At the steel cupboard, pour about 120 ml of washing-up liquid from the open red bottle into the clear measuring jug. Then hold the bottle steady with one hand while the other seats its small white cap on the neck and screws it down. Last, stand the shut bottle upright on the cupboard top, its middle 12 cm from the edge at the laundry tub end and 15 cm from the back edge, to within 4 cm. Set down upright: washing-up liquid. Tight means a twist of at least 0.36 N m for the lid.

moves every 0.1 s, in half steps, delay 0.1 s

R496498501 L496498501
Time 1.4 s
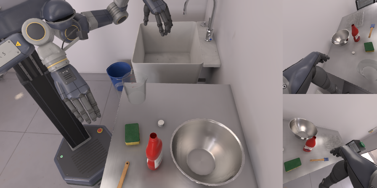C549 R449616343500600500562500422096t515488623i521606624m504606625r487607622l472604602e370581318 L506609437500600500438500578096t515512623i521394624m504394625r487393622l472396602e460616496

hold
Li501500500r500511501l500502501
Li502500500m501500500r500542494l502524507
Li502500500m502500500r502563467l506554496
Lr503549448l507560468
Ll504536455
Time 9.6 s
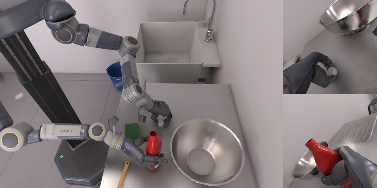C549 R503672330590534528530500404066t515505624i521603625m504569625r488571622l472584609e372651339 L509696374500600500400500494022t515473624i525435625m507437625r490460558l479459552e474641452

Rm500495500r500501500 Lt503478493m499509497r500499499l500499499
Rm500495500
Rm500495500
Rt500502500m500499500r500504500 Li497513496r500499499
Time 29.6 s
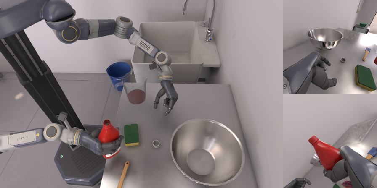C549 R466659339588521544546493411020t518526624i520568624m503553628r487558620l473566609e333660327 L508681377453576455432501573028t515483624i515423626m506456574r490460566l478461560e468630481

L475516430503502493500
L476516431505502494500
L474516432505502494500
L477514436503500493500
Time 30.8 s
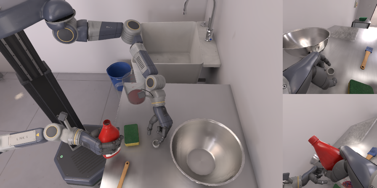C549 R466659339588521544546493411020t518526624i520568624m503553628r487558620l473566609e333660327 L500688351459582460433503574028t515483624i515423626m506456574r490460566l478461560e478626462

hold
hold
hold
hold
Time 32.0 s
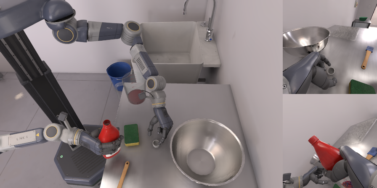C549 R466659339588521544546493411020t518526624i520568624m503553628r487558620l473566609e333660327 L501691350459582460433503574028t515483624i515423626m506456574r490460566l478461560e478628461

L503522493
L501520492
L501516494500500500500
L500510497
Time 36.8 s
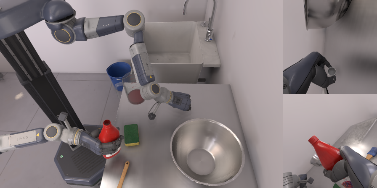C549 R466659339588521544546493411020t518526624i520568624m503553628r487558620l473566609e333660327 L540691394533576556412503548015t515476624i515436626m507455562r490457556l478458551e485606442

L501500504
hold
hold
hold
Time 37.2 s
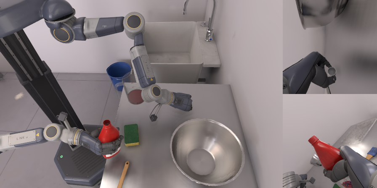C549 R466659339588521544546493411020t518526624i520568624m503553628r487558620l473566609e333660327 L540691394533575557412502548015t515476624i515436626m507455562r490457556l478458551e485606441

hold
hold
hold
hold
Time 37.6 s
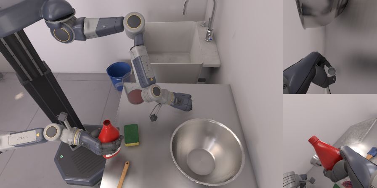C549 R466659339588521544546493411020t518526624i520568624m503553628r487558620l473566609e333660327 L540691394533575557412502548015t515476624i515436626m507455562r490457556l478458551e485606441

L497502500505498497500
L497506500513496494500e498528477
L498512497520494491500
L498514497524492488500
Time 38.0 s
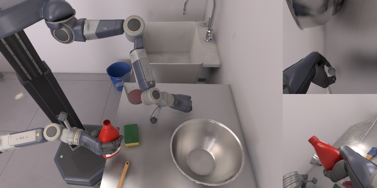C549 R466659339588521543546493411020t518526624i520568624m503553628r487558620l473566609e333660327 L541693394535566566411502545015t515476624i515436626m507455562r490457556l478458551e484611436

L497512495519494489500
L496512498514496492500
L497508502509498496500e493528483
L497506502505500497500e494526492
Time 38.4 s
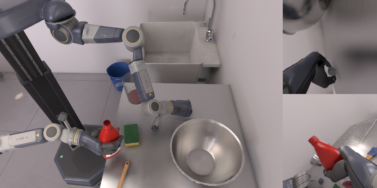C549 R466659339588521544546493411020t518526624i520568624m503553628r487558620l473566609e333660327 L540695394535558573410502543015t515476624i515436626m507455562r490457556l478458551e483617429

Le496514498
L496500501
hold
hold
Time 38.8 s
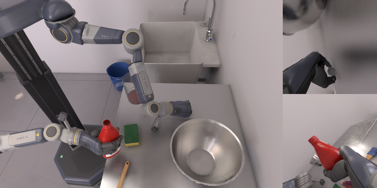C549 R466659339588521544546493411020t518526624i520568624m503553628r487558620l473566609e333660327 L540696394536557573410503543015t515476624i515436626m507455562r490457556l478458551e482618429

hold
hold
hold
hold
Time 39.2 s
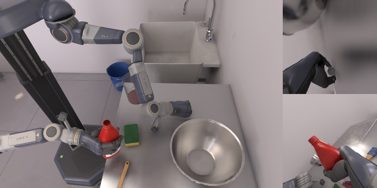C549 R466659339588521544546493411020t518526624i520568624m503553628r487558620l473566609e333660327 L540696394536557573410503543015t515476624i515436626m507455562r490457556l478458551e482618429

Li502512497
Lt501494499i501506499
Lt500501500i500499500
Lt500502500i500499500
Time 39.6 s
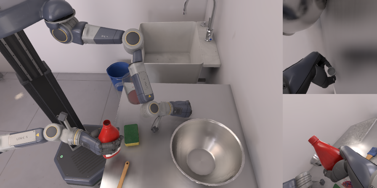C549 R466659339588521544546493411020t518526624i520568624m503553628r487558620l473566609e333660327 L540696394536557573410502543016t515476624i515434626m507455562r490457556l478458551e482618429

Lt500503500i500498500
L498498501t500504500i500497500
Lt500508500i500490499m500501503r500502502l500501502
Lt500504500m500502507r500501504l500501503
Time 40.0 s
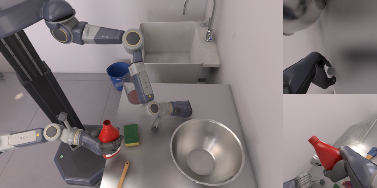C549 R466659339588521544546493411020t518526624i520568624m503553628r487558620l473566609e333660327 L540696394536558573410502543023t514481624i515430626m507455563r490458556l478458551e482618429

Lm499501509r500503504l501502506
Lt501499500i500499500r500501506l500501504
Lm500500504r500500504l500500503
Lm500500503r500500504l500500502
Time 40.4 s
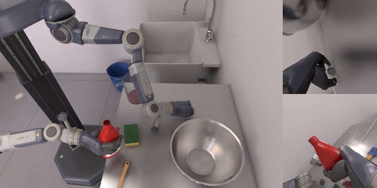C549 R466659339588521544546493411020t518526624i520568624m503553628r487558620l473566609e333660327 L540696394536557573410502543027t515483624i515424625m506457573r490459563l478460557e482618429

hold
L497496502497500502500r500500502l501500501
L497494502489500505500l501500501
L498492504479500508500r500500501
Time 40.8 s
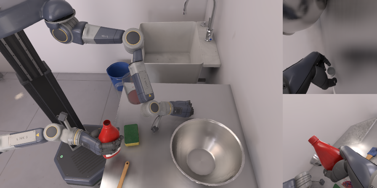C549 R466659339588521544546493411020t518526624i520568624m503553628r487558620l473566609e333660327 L540696394535561571410502543027t515482624i515424625m506457574r490460565l479460558e483617431

L499492506472500512500
L500492507469500515500l500501501
L500492507466500514500
L499494506466500514500e500490556
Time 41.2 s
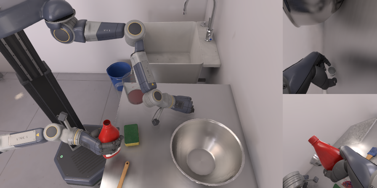C549 R466659339588521544546493411020t518526624i520568624m503553628r487558620l473566609e333660327 L541695394528579555409503542027t515482624i515424625m506457574r490460566l479461559e484615444

L499494506466500514500
L499492506466500514500
L500494507466500514500
L500496507466500514500
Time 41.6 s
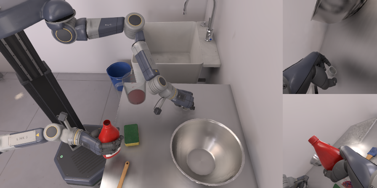C549 R466659339588521544546493411020t518526624i520568624m503553628r487558620l473566609e333660327 L541695395517594529409504541027t515482624i515424625m506457574r490460566l478461560e482614457

L501496509466500514500e487504548
L500496507466500514500
L500496507466500514500
L499498508467500516500
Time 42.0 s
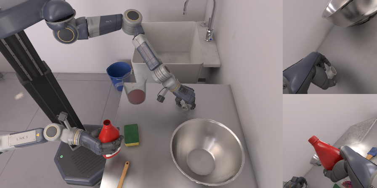C549 R466659339588521544546493411020t518526624i520568624m503553628r487558620l473566609e333660327 L541695395507599507409504540027t515482624i515424625m506457574r490460566l478461560e479616468

L499498508467500516500
L500498507466500514500
L501498509466500514500
L501500509466500514500
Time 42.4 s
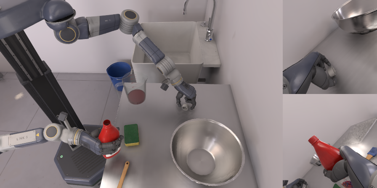C549 R466659339588521544546493411020t518526624i520568624m503553628r487558620l473566609e333660327 L541695396495598482408503539027t515482624i515424625m506457574r490460566l478461560e474620476

L500498507466500514500
L499500508466500514500
L499500508466500514500
L499502506466500514500
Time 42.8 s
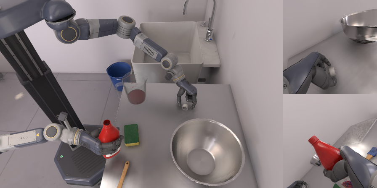C549 R466659339588521544546493411020t518526624i520568624m503553628r487558620l473566609e333660327 L541695396485589457408503538027t515482624i515424625m506457574r490460566l478461560e468632480

L499502506466500514500
L498502504471500511500
L498500504479502508500
L497500502486502505500
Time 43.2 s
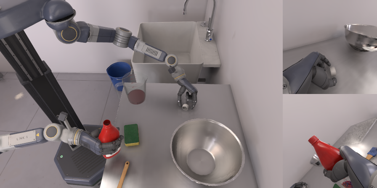C549 R466659339588521544546493411020t518526624i520568624m503553628r487558620l473566609e333660327 L542695397478576439407503538027t515482624i515424625m506457574r490460566l478461560e463643477

hold
hold
Lt500499500
Lt500495500i500505500
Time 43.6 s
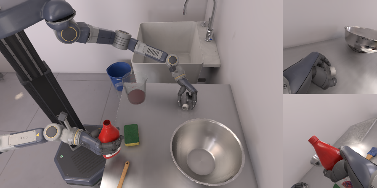C549 R466659339588521544546493411020t518526624i520568624m503553628r487558620l473566609e333660327 L541695397477574437408503538026t515482624i515424625m506457574r490460566l478461560e462644476

hold
Lt500495500i500505500
Lt500496500i500505500
Lt500496500i500505500
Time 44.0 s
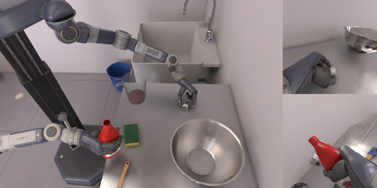C549 R466659339588521544546493411020t518526624i520568624m503553628r487558620l473566609e333660327 L542696397477574437408503538018t515477624i515430625m506457574r490460566l478461560e462644476

Lt500496500i500505500
Lt499500500i500502500
Lt500496499i501504499
Lt500492498i501508498m500500497r500500497l501499498
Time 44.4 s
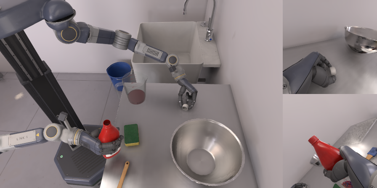C549 R466659339588521544546493411020t518526624i520568624m503553628r487558620l473566609e333660327 L542695397477574437408503538015t515475625i515433626m506457574r490460566l478461560e462644476

Lt501488497i501511497
Lm500500497r500500497l501500497
Lt501489497i501511497m500500497r500500497l500500498
Lm500500497r500500497l500500498
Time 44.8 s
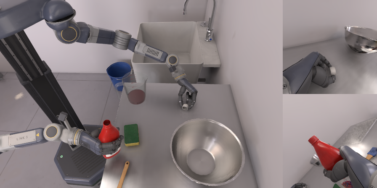C549 R466659339588521544546493411020t518526624i520568624m503553628r487558620l473566609e333660327 L542696397477574437408503538013t515474624i515433625m506457570r490460562l479461556e462644476

Lm500500497r500500497l500500498
hold
L497494500504500499500t501489498m500500497r500499497l500499498e508484504
L497488500512500496500
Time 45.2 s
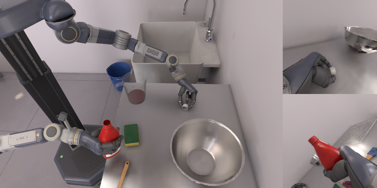C549 R466659339588521544546493411020t518526624i520568624m503553628r487558620l473566609e333660327 L541695397477575438407503538013t515474624i515434625m506457567r490460559l479460554e463643477

L494484499520500491500m500500497r500499498l500499498
L493484497528500488500
L494486495531500485500m500499498r499499499l500499498
L495490493533500484500
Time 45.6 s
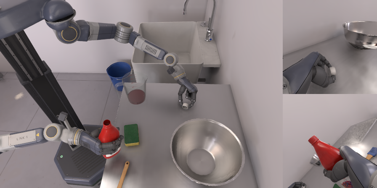C549 R466659339588521544546493411020t518526624i520568624m503553628r487558620l473566609e333660327 L541693397485589457408503538014t515474624i515434625m506456563r490458557l478459551e467632480

L494492492534500486500e540420487
L493492493532500487500m500499500r500499499e540418477
L494494495531500485500
L494496495533500484500
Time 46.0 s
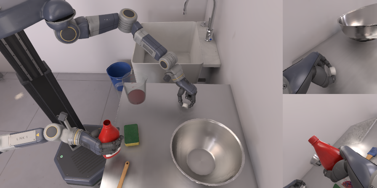C549 R466659339588521544546493411020t518526624i520568624m503553628r487558620l473566609e333660327 L541693396494597478408503540014t515474624i515434625m506455563r490458556l478458551e475616477

L494496495534498486500
L494498495534498486500
L495498493533500484500
L495498493531500485500e520482452
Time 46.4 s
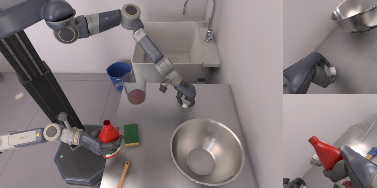C549 R466659339588521544546493411020t518526624i520568624m503553628r487558620l473566609e333660327 L541693396505600503408504540014t515474624i515434625m506455563r490457556l478458551e479610469

L494500495532500487500
L494500495534500486500
L494502495534500486500
L495502496533500484500
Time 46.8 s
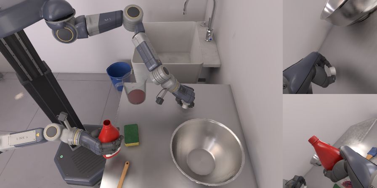C549 R466659339588521544546494411020t518526624i520568624m503553628r487558620l473566609e333660327 L541693395516595528409503541014t515474624i515434625m506455563r490457556l478458551e483608458

L494504495533500484500
L494506495534500486500e509504433
L495506496532500487500e506506429
L495506493531500485500
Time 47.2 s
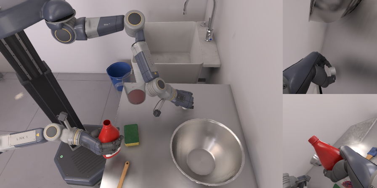C549 R466659339588521544546493411020t518526624i520568624m503553628r487558620l473566609e333660327 L541694395527581553409503542014t515474624i515434625m506455563r490457556l478458551e485608445

L495508496528500488500
L494512499525500490500e495536462
L494510499519500492500e494538475
L496508498513500494500
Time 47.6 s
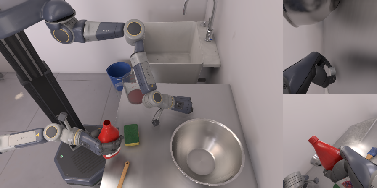C549 R466659339588521544546493411020t518526624i520568624m503553628r487558620l473566609e333660327 L540696395532570564409502542014t515474624i515434625m506455563r490457556l478458551e484614436

L497502500507500495500
hold
hold
hold
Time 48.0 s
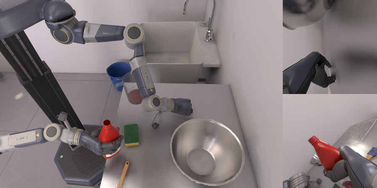C549 R466659339588521544546493411020t518526624i520568624m503553628r487558620l473566609e333660326 L541697395533567566409503542014t515474624i515434625m506455563r490457556l478458551e484615434

hold
hold
hold
Lt501492498i501507498
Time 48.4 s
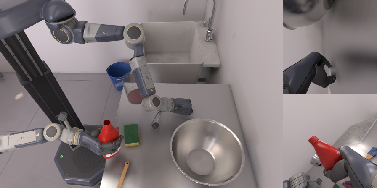C549 R466659339588521544546493411020t518526624i520568624m503553628r487558620l473566609e333660326 L541697395533567566409503542014t515474624i515434625m506455563r490457556l478458551e484615434

Lt500498500i500502500
Lt500501500i500499500
Lt500502500i500498500
Lt500503500i500497500
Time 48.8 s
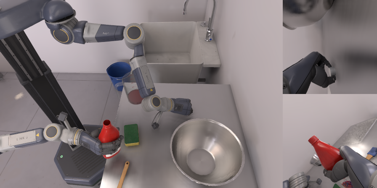C549 R466659339588521544546493411020t518526624i520568624m503553628r487558620l473566609e333660326 L541697395533567566409503542017t515476624i515432625m506455563r490457556l478458551e484615434

Lt500504500i500496500
Lt500512500i500488500m500501505r500502503l500501501
Lt500519500i500481500m500502507r500502506l501502505
Lt500524500i500476500m500502508l500501504
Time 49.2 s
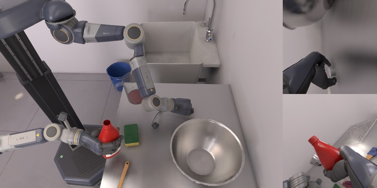C549 R466659339588521544546493411020t518526624i520568624m503553628r487558620l473566609e333660326 L541697395533567566409503542035t515488625i515419625m506456567r490459559l478460553e484615434

Lt500520500i500480500m500500506l501502504
Lt501513499i501488499r500500502l501502503
Lr500500502l501501503
Lt500501500m500500501r500500502
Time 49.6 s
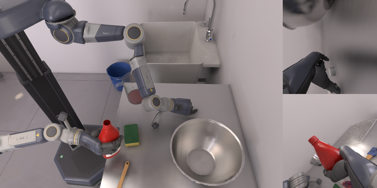C549 R466659339588521544546493411020t518526624i520568624m503553628r487558620l473566609e333660326 L541697395533567566409503542066t515508624i515398625m506456573r490460563l479462558e484615434

Lr500500502
L498498501498500501500r500500502l500500501
L497496502492498503500
L498490504485496506500l500499501
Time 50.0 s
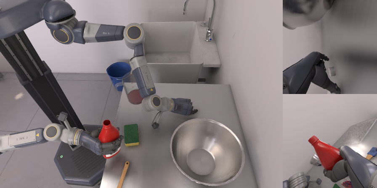C549 R466659339588521544546493411020t518526624i520568624m503553628r487558620l473566609e333660326 L541697395532569565409503542066t515508624i515398625m506457574r490460566l479462559e484615436

L501486504477492509500
L502482506471488511500
L499480506468488510500
L499482506468486510500
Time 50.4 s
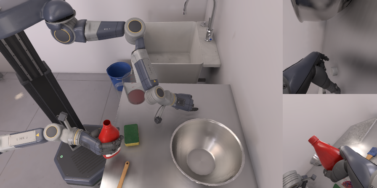C549 R466659339588521544546493411020t518526624i520568624m503553628r487558620l473566609e333660326 L541694395520585549406504533066t515508624i515398625m506457574r490460566l479461560e484613445

L501484504470484509500e497496534
L501484504469482508500e498494528
L500486507470480506500
L499490506472480505500
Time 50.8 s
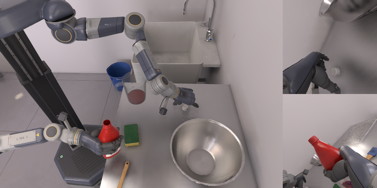C549 R466659339588521544546493411020t518526624i520568624m503553628r487558620l473566609e333660327 L541692396509595530402504518066t515508624i515398625m506457574r490460566l479461560e483612453

L499490506472480505500
L497490507472478505500
L497490507472478505500
L499492506472480505500
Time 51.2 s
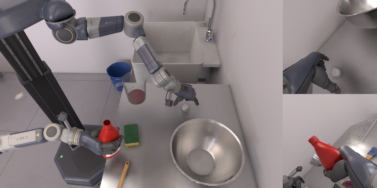C549 R466659339588521544546493411020t518526624i520568624m503553628r487558620l473566609e333660327 L541690396503599512400503503066t515508624i515398625m506457574r490460566l479461560e482614460

L498494504478484503500
L498494504485488503500
L497496502491494501500
hold
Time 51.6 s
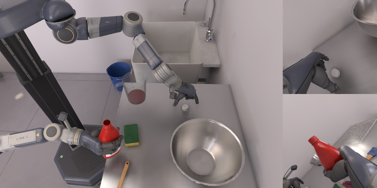C549 R466659339588521544546493411020t518526624i520568624m503553628r487558620l473566609e333660327 L541690396500600499400500494066t515508624i515398625m506457574r490460566l479461560e480617464

hold
hold
hold
hold
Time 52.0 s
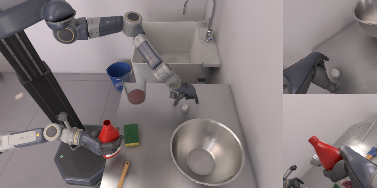C549 R466659339588521544546493411020t518526624i520568624m503553628r487558620l473566609e333660327 L541690396500600499400500494066t515508624i515398625m506457574r490460566l479461560e480617464

Lm500500501
Lt500501500i502499500m499499514
Lt500503499i506497500m498486535
Lt500503499i507497500m499455546
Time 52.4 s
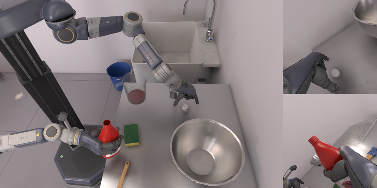C549 R466659339588521544546493411020t518526624i520568624m503553628r487558620l473566609e333660327 L541690396500600500400500494069t515509624i518396625m505455592r490460566l479461560e480617464

Lt500503499i506498500m501447533
Lm502455513
Lm501476502
Lm500490500
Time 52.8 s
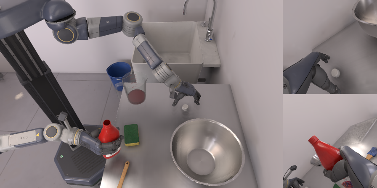C549 R466659339588521544546493411020t518526624i520568624m503553628r487558620l473566609e333660327 L541690396500600500400500494096t515512623i524396625m506397626r490460566l479461560e480617464

hold
Lt500497501i500501500m500500499
L497500500t500486502i500509501m500509500
L496508501t500484501i500511500m500512500
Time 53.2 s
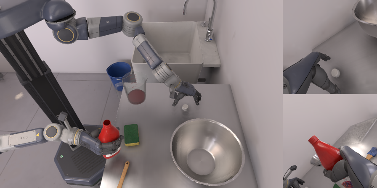C549 R466659339588521544546493411020t518526624i520568624m503553628r487558620l473566609e333660327 L541690396500600500400500494093t515507624i524402627m506397625r490460566l479461560e480617464

L496516501t500488500m500512500
L496524501t500491500i500503498m500511500e502508489
L497524500t500487500i500507499m500512500
L497518500t500487500i500511500m500512500
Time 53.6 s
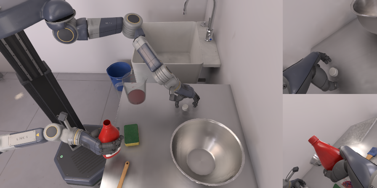C549 R466659339588521544546493411020t518526624i520568624m503553628r487558620l473566609e333660327 L541695396500600500400500494063t515490625i524411626m506413626r490460566l479461560e480619462

L497510502i500511500m500512500
Lt500498500i500505500m500505500
Lt500499500i500505500m500504500
Li500502500
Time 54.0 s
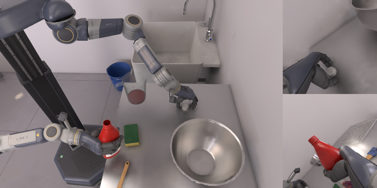C549 R466659339588521544546493411020t518526624i520568624m503553628r487558620l473566609e333660327 L541697396500600500400500494045t515483625i524421626m506423626r490460566l479461560e480620462

Lt500501500
Lt500498500i500502500m500502500
hold
Lt500495500i500505500m500505500
